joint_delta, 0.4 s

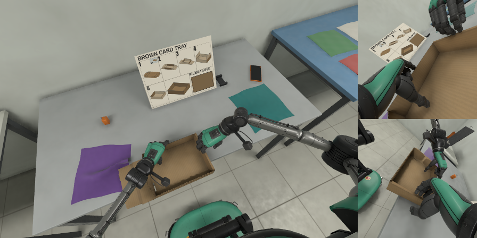R joints 47 47 -58 103 85 -64 -46, 419 -86 883, 0 0 -100, 4 100 0, 40, tips 15 20 124, 21 73 126, 3 76 127, -12 74 122, -27 76 109. L joints 38 55 -66 104 39 -17 19, 496 110 843, 28 -25 -93, -70 61 -37, 66, tips 15 12 123, 16 -95 126, 6 -44 74, -10 -40 66, -21 -39 59. Torso joints 313. Base. Camera 201 111 1601, 49 -15 -86, -34 -94 -4

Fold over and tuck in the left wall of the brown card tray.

R519464491503474487545507t500496500i500504500m501502498r500504500l500504500 L632532390499672526390503t500500500i499490498m500500500r500500500l500500499 B500500500
